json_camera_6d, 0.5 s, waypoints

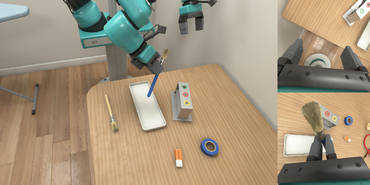R 66 -85 595, 64 55 54, 45 30 -84, 12. L 250 -295 765, 19 91 36, -83 35 -44, 94. Camera 1390, 5 -62 -78
{"right": {"position": [0.066, -0.085, 0.595], "rotation": [0.626, -0.778, 0.055, 0.451, 0.304, -0.839], "gripper": 0.012}, "left": {"position": [0.250, -0.295, 0.765], "rotation": [0.531, 0.213, -0.820, -0.826, 0.347, -0.445], "gripper": 0.094}}

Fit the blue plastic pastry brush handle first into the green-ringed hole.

{"right": {"position": [0.126, -0.102, 0.596], "rotation": [0.548, -0.695, -0.465, 0.021, 0.567, -0.823], "gripper": 0.000}, "left": {"position": [0.250, -0.295, 0.765], "rotation": [0.531, 0.213, -0.820, -0.826, 0.347, -0.445], "gripper": 0.094}}
